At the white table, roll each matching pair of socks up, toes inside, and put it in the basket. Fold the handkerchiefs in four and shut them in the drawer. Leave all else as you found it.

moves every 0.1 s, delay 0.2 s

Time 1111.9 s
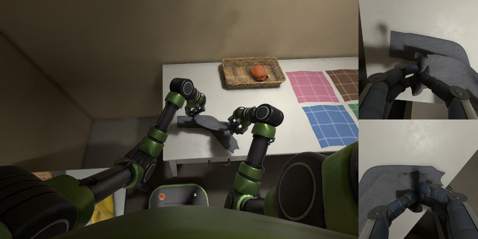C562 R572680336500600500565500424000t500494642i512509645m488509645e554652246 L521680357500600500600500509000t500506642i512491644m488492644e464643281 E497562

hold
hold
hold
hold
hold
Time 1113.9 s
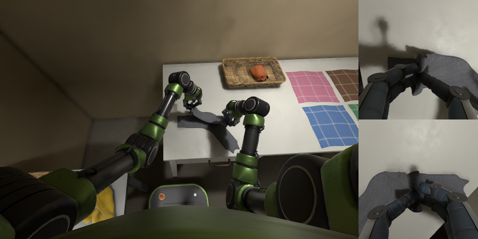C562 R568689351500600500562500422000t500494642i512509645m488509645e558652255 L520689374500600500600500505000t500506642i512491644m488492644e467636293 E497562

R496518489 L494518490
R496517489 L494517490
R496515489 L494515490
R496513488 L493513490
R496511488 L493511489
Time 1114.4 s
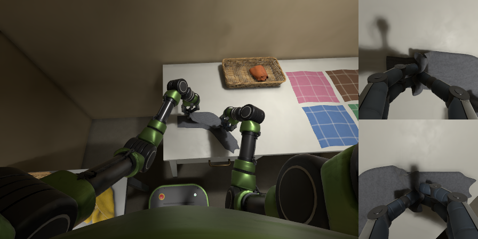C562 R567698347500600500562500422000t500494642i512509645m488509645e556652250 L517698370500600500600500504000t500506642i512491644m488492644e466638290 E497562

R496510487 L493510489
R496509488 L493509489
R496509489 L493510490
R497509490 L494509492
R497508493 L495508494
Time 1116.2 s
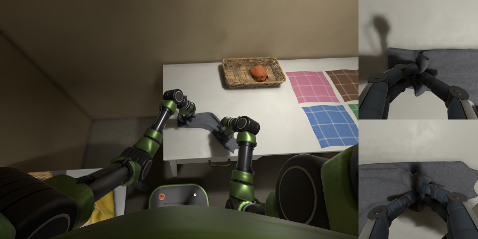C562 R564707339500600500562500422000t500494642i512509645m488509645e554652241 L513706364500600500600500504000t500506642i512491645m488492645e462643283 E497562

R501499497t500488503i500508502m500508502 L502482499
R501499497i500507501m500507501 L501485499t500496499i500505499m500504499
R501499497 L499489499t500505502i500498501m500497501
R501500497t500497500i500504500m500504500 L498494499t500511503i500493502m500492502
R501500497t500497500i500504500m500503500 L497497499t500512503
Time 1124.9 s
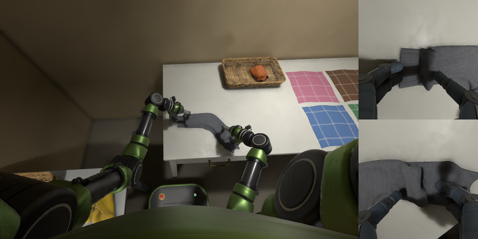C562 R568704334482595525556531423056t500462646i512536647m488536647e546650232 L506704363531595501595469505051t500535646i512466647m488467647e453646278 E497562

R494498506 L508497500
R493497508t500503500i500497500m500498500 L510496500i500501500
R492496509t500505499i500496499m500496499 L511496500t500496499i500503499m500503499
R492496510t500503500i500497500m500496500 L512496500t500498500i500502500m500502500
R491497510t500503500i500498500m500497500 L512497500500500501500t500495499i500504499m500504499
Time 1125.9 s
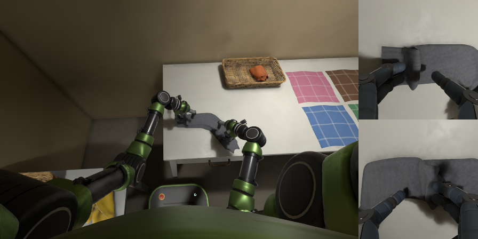C562 R562702342483596524556529422043t500470645i512530646m488530646e550651234 L514702363529596501595471505043t500531645i512471646m488470646e456645279 E497562

R492501511491500494500t500503500i500498500m500498500 L513502500500500511500t500496499i500504499m500504499
R493503510490500492500t500508498i500494499m500494499 L512503500500500513500t500497500i500503500m500503500
R494504508489500492500t500503501i500496501m500496501 L511503500499500514500t500497499i500502499
R495504506488500491500t500502501m500497501 L509504500499500514500t500493498i500505499m500506499
R496504504488500491500t500500501i500500501m500499500 L506505499499500515500t500499500i500500501m500501500
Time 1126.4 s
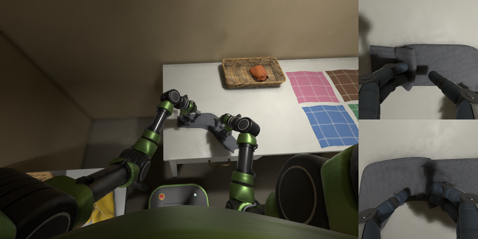C562 R559703346491599513558516420034t500475645i512527646m488526646e554652241 L520703364516599501599484505033t500525645i512475646m488475646e461643282 E497562

R497505502488500491500t500508497i500494498m500494498 L503505499500500515500t500494499i500505500m500505499
R498505501490500493500t500499500i500498500m500499500 L502504499500500513500t500503502i500500501m500500501
R498504501492500494500t500498501i500499500 L501503499500500510500t500498500i500503499m500503500
R499501500495500496500m500502501 L501502499500500507500t500504501i500499500m500498500
R499500499 Lm500499500
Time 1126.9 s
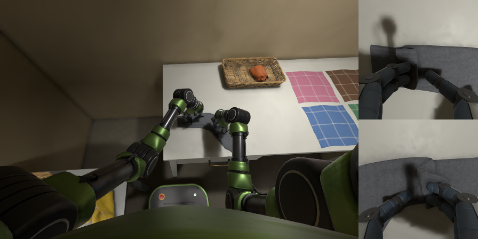C562 R558706348504600495558493419023t500481644i512521646m488520646e556652251 L522706364493600500600507505024t500520644i512479646m488479646e468640287 E497562

R499500499499500499500 Li500498501
hold
hold
hold
hold
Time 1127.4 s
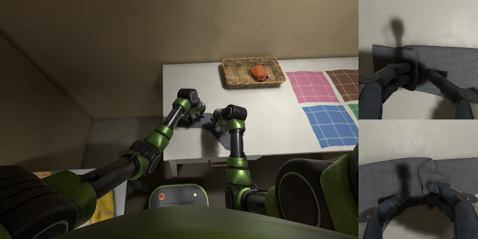C562 R558707348508599490558487420028t500476646i512522646m488522646e557652254 L522707364487599500599513505028t500524645i512478647m488478646e470638288 E497562

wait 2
L499500499
R500500499501500501500 L499501499500500499500
R500501499502500501500 L499501499500500498500
R500502499503500502500 L499501499500500497500
R500502498t500500499m500501500 L498501499500500497500
R500501498502500501500 L498502499
R500501499 L499501499500500498500
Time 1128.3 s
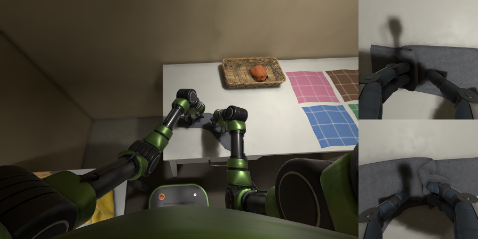C562 R558707348506599492558490419028t500477646i512522646m488522646e557652253 L522707364490599499599510505028t500524645i512478647m488478646e470639288 E497562

hold
Lt500500501m500499501
Rt500500501
hold
Ri500501501m500502501
Rt500496501i500504501m500505501 L499501499t500503500i500497500m500496500
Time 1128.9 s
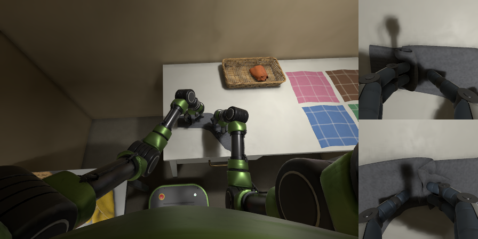C562 R558707348505600493558491419028t500477645i512522646m488522646e557652252 L522707364492600499600508505028t500523646i512478647m488478647e469639288 E497562

R500501498501500501500i500505501m500506501 L498501499500500499500t500504500i500496500
R501501496502500502500t500494500i500506500m500506500 L496501499500500498500t500505500i500495500m500495500
R502501495502500502500t500493500i500507500m500507500 L495501499t500507500i500493500m500495500
R502501495502500501500t500493500i500506500m500506500 L495500498500500498500t500507500i500494500m500497500
R501501496502500501500t500492500i500508500m500508500 L496500498500500497500t500508500i500493500m500497500
R501501496502500501500t500491500i500508500m500508500 L496500499t500509500i500496500m500497500
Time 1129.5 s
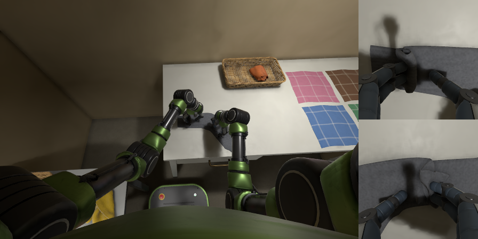C562 R559707347503600495558494419040t500471646i512528647m488529647e556652250 L521708364494600499600506505038t500528645i512472647m488472647e468640287 E497562

R502501496502500501500t500491500i500505500m500508500 L496501499501500498500t500509500m500496500
R502501496t500490499i500503500 L496500499501500498500t500509500i500497500m500495500
R502500496501500501500i500501500m500501500 L496500499t500507500i500497500m500495500
R501500496501500501500t500491499i500503500m500501500 L496500499500500498500t500507500i500495500m500494500
R502500496501500501500m500501500 L496500500
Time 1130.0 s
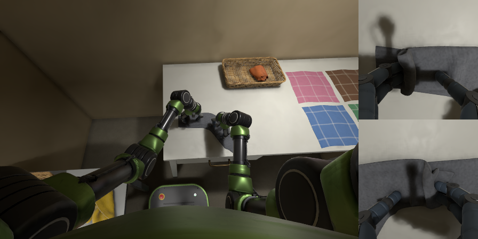C562 R560708346502600498558497419058t500461645i512536647m488538647e556652248 L519708364497600500600503505054t500539645i512467646m488467647e466641286 E497562

R502500496501500501500t500493500i500506500m500504500 L496500499500500499500t500506500i500495500m500494500
R502500495501500501500t500497501i500506500m500505500 L496500499500500499500i500496500
R501500495t500500501i500508500m500508500 L496500499t500506500i500494500m500494500
R501501495501500500500t500502501i500508500m500507500 L496500499500500499500t500504500
R502501496501500500500t500503501m500506500 L496500499500500499500t500502500m500496500
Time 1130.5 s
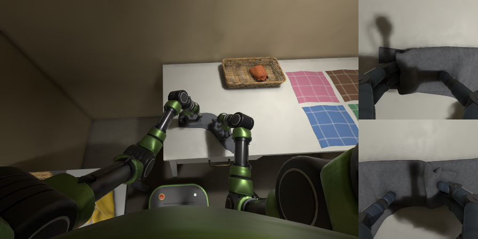C562 R560708345500600499558499419071t500452645i512540647m488540647e556652246 L518708364499600500600501505068t500546645i512461646m488461647e465641285 E497562

Ri500505500 Lm500497500
Lt500497500i500503500m500502500
Rt500501500 Lt500492500i500506500m500507500
Ri500502500 Lt500486499i500510499m500510499
Rt500502499i500499500m500499500 Lt500487499i500510499m500510499
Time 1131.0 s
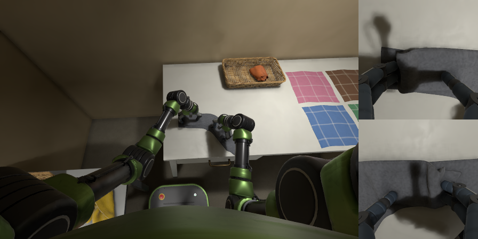C562 R561708344500600500558500419073t500455646i512546646m488545646e555652244 L517708364500600500600500505072t500547645i512459646m488458647e464642284 E497562

Rt500506499i500495500m500495500 Lm500508499
Ri500494500m500494500 Li500506500m500506500
hold
Ri500496500m500496500 Lt500499501
Rt500502500i500496500m500496500
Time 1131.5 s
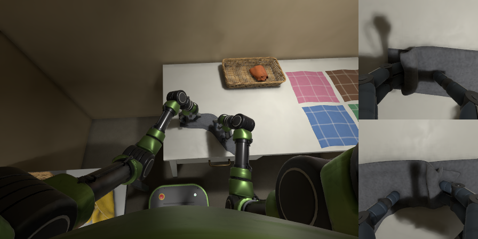C562 R561708344500600500558500419065t500460645i512543646m488542646e555652244 L517708364500600500600500505047t500534644i512470646m488470646e464642285 E497562

Rt500501500i500497500m500497500 Lt500500501i500501501
R499500500502500501500 L499500499500500498500
R500501499503500502500 L499501499500500496500
Rt500499500i500499500m500499500 L498501499500500496500t500502500i500498500m500498500
R500501498 L497501499t500499500
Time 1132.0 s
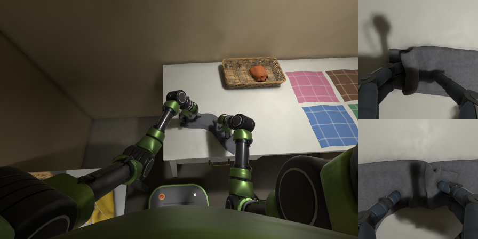C562 R561708344500600501559501419061t500462645i512540646m488539646e555652244 L517708364501600500600499505045t500534645i512472646m488471646e464642284 E497562

R501501498t500491501i500507501m500508501 L497501499t500507500i500488500m500489500
R501501497t500498501i500501501m500501501 L497501499t500505500i500491501m500492501
R501501497t500491500i500510500m500511500 L496501499t500508500i500485501m500487501
R501502496t500499500i500505500m500505500 L496501499t500501500i500491501m500493501
R501502496t500491500i500515500m500515500 L496502498t500507500i500483500m500484500
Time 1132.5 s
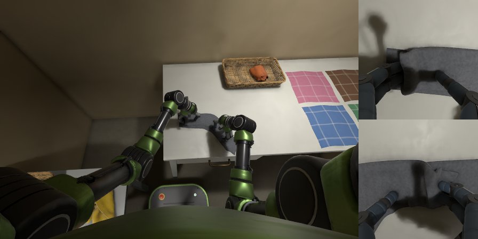C562 R562708343499600502558503419067t500457646i512541647m488541647e555652243 L516708364504600500600496505056t500539645i512466646m488465646e463642284 E497562

R501502496t500499500i500508500m500508500 L496502498500500500500t500502500i500489500m500490500
R502502496t500491500i500516499m500516499 L495502499t500509500i500481499m500482499
R502502496t500497499i500510499m500510499 L495502499t500503500i500488499m500489499
R502502496t500492500i500515499m500515499 L495502499500500500500t500510500i500481498m500482498
R501501496t500497500i500509499m500509499 L495502499t500504500i500488499m500488499
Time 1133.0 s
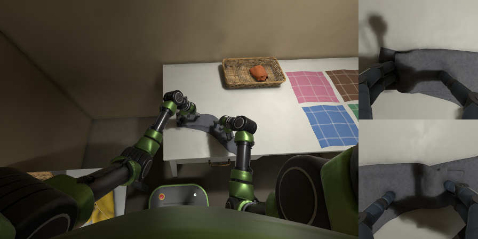C562 R562708342499600502558503419087t500449646i512553646m488553646e555652242 L515708364504600500600496505078t500546646i512451646m488451646e462643284 E497562

R501501496t500494500i500512499m500512499 L495501499t500511500i500482498m500481498
R501501496m500508499 L495501498t500509500i500486498m500485498
R501501497m500505500 Lm500488499
Ri500505499m500504500 Li500495500m500495500
Rt500505501i500495502m500494502 Lt500501500i500508502m500507502
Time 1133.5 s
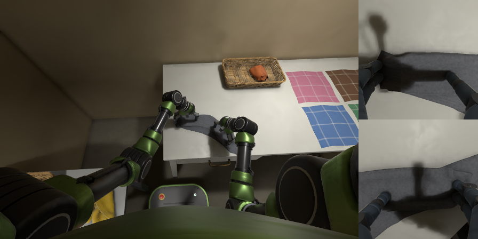C562 R563708341499600502558502419107t500442645i512565646m488567645e554652241 L513708363503600500600497505110t500558646i512431644m488431644e462643283 E497562

Rt500511501i500488503m500487503 Li500512503m500512503
R500500499t500517501i500482503m500482503 Li500512502m500512502
Rt500516500i500483502m500483502
Rt500510499i500486501m500486501 Lm500504500
Rt500504499i500491500m500490500 Lt500498500i500502500
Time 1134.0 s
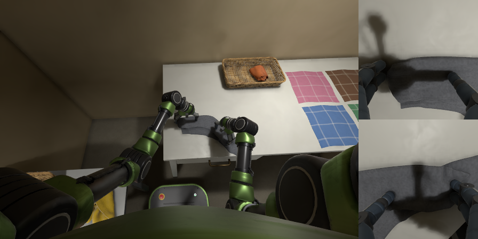C562 R563708341499600502558502419088t500454646i512558647m488559647e554652241 L513709363504600500600496505104t500560646i512439646m488438646e461643283 E497562

Rt500502499i500492499m500492499 L500499500t500493501i500505501m500504501
R499500500 L500497500t500491501i500507501m500506501
R499498500m500495500 L500495500t500494500i500505501m500504501
R499496499t500497500i500498500m500498500 L499493499t500498500
R500494499t500496500i500498500m500498500 L499492499t500506499i500497499m500498499
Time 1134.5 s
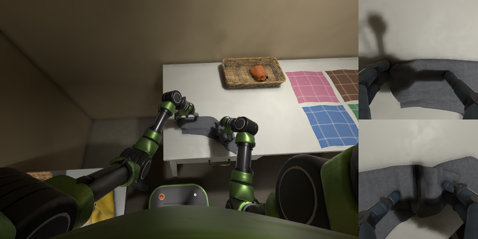C562 R563708341499600502558502419069t500461645i512547647m488548647e554652241 L513708364504600500600496505091t500553647i512445647m488444647e461643283 E497562

R501493498t500488500i500504500m500504500 L500491499t500508499i500495499m500496499
R502493496501499501500t500494500i500499500m500499500 L502491500499499500500
R505495493502499501500t500494500i500502500m500501500 L505493501497499501500m500498500
R508496489502498502500t500501500i500498500m500498500 L508495502496499501500t500502500i500498500m500498500
R511497486503498502500t500504500i500498500 L510498503495499501500t500503500i500497500m500497500
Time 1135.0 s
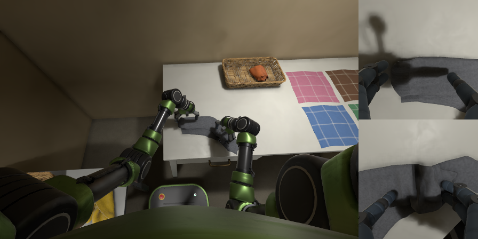C562 R564705340498600503559504419078t500452645i512547647m488548647e554652240 L513705364504600499600496505100t500559645i512442646m488442647e461643283 E497562

R513498484503497503500t500502500 L512498504494498501500m500498500
R514499483504497503500t500502500i500498500m500498500 L512499504494498501500
R514499482504497503500t500507500i500494500m500493500 L513499504494498501500t500502500i500498500m500498500
R514499482504497503500t500504500i500495500m500495500 L513499504494498501500t500502500i500497500m500497500
R514499482504497503500t500505500i500495500m500495500 L513499504493498501500t500502500
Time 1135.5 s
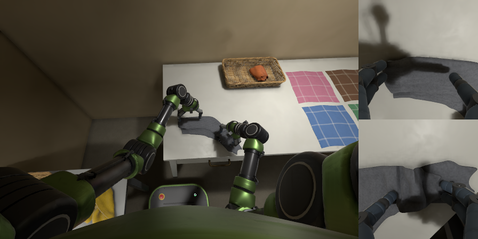C562 R569705334493599508562510422073t500455645i512545647m488546647e551651236 L518704365502600491600499508106t500562645i512439647m488439647e465639289 E497562

R514499482504497503500t500503500i500496500m500495500 L513499504493498501500
R515499483504497503500t500504500m500497500 L512499503494498500500
R514499483503497503500t500502500 L512500503494498500500
R513500484503497502500t500502500m500498500 L511500503494498500500t500502500i500498500m500498500
R510501486502498502500t500507499i500494499m500494499 L510501503495499501500t500503500i500497500m500497500
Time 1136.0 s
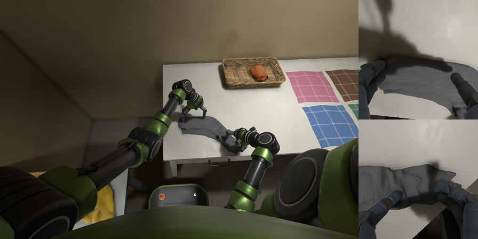C562 R576704326488598514565518426060t500462645i512538647m488539647e545650234 L524704367501598480599501511111t500564645i512437647m488437647e470632298 E497562

R508502489502498502500t500505500i500495500m500495500 L507503502497499501500t500502500i500498500m500498500
R505504493t500503500i500495500m500495500 L504506501
R502505496t500505500i500496500m500496500 L501508500
R500505498t500501500i500499500m500499500 L500508498
R499505499t500503500i500498500m500498500 L499506499
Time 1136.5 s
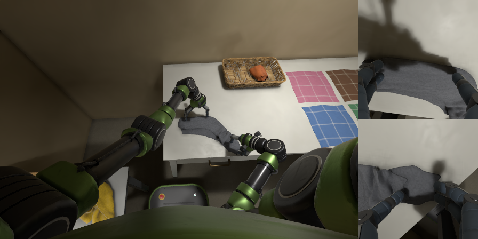C562 R580705321484597516566523429049t500467645i512533646m488533647e542650235 L528706368500597475599503513116t500567645i512434647m488434647e475624306 E497562

Rt500508498i500493499m500493499 L499504499
R499502499t500501500i500499500m500499500
Rt500506499i500495499m500495499 L499501499499500500500
Rt500496502i500501501m500501501
Rt500497501 L499499499500500500500
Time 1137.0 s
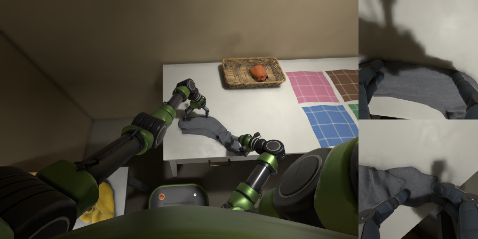C562 R580707321485597516566522429039t500473644i512529646m488529646e543650235 L528708368500597474599503513116t500567645i512434647m488434647e476622307 E497562

Ri500502501
Ri500502501m500502501
Rm500503501
Ri500503501
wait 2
Rm500503501 L500500498
L501500497t500500501
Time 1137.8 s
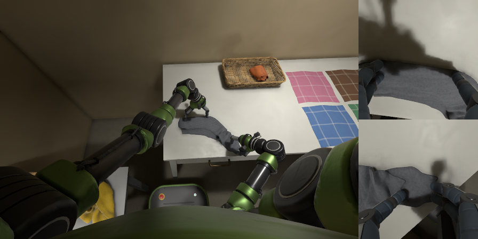C562 R580707321485597516566522429041t500470646i512529647m488528647e543650235 L528708368500597474599503513116t500567645i512434647m488434647e476621308 E497562

Ri500503500m500504500 L502500495
L502500493
Ri500503500 L503500491
Ri500503501 L503500490
Rm500503501 L504500490t500499500
Ri500503501 L504500491
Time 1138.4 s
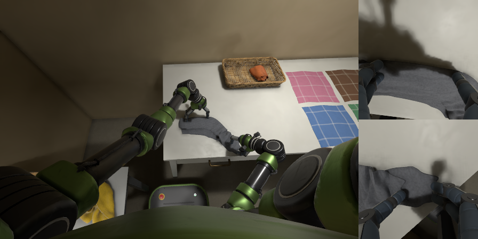C562 R580707321485597516566522429042t500470646i512529646m488530646e543650235 L529708367501597474599503513116t500568646i512434647m488434647e476624306 E497562

L504500491
L503500491
L503500492t500500499
L502500493
hold
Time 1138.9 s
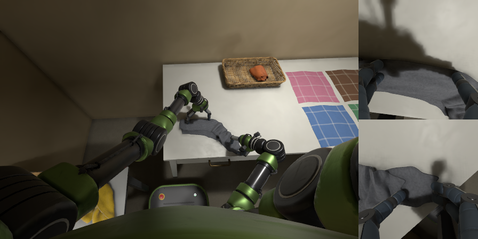C562 R580707321485597516566522429043t500470646i512529647m488530646e543650235 L531708363501597474599503513116t500567646i512434647m488434647e476627302 E497562

L501500497
Rm500502501
hold
R500501499
Lt500500501
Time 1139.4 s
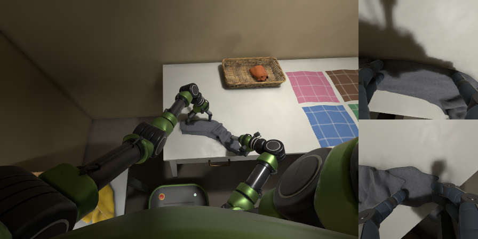C562 R580707321485598516566522429043t500470646i512530647m488530647e543650236 L532709362500597474599503513115t500567645i512434646m488434647e476628301 E497562

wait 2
L499500499
R499500499499500499500
R498498500497500497500
R496496500495501495500
R495493502493501493500i500499500
R493492503491502491500m500499499 Lt500501500
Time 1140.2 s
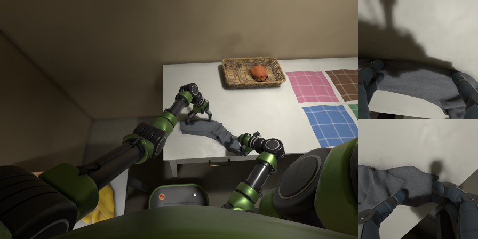C562 R580707321487598514567519428044t500470646i512532647m488531647e543650235 L532708362501597474599503513115t500567646i512434647m488434647e476628301 E497562

R492492505489502490500i500498499m500498499
R490494506488502489500
R491497507489501490500
R492500506491501492500 Lt500500499
R495503505495501495500
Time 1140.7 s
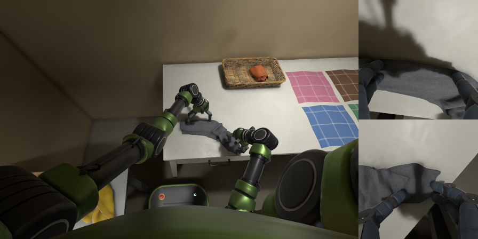C562 R577704323502600498566497425043t500470646i512530646m488530646e547650234 L532708362501597474599503513116t500567646i512434647m488434647e476628301 E497562

R496505502497500497500
R498505500499500499500
R500505498
R502503496
R504502494
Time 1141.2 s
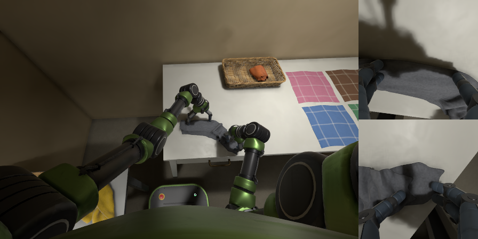C562 R575706325508599491565488425043t500470646i512530646m488530646e551651236 L532709362500597474599503513116t500567645i512434647m488434647e476628301 E497562

R505500493 Lt500499501
R505500493
R506500493
R506500493
R506499492
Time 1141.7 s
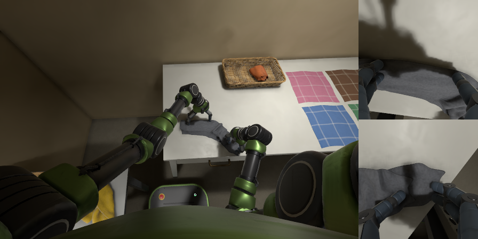C562 R577707322508599491565488425043t500470646i512530646m488530646e550651235 L532708362500597474599503513116t500567645i512434647m488434647e476628301 E497562

R506499492
R506499492
R505500493
R505500494
R504500495
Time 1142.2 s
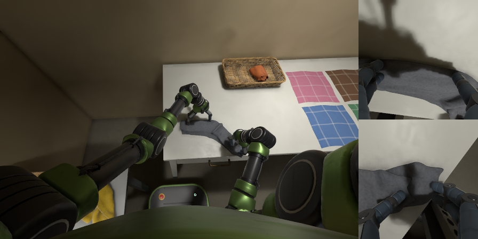C562 R580707319508599491565488425043t500470646i512530646m488530646e548651234 L532708362501597474599503513116t500567646i512434647m488434647e476628301 E497562

R503499496
hold
hold
Rt500499500
R499500499
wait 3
Rt500501500
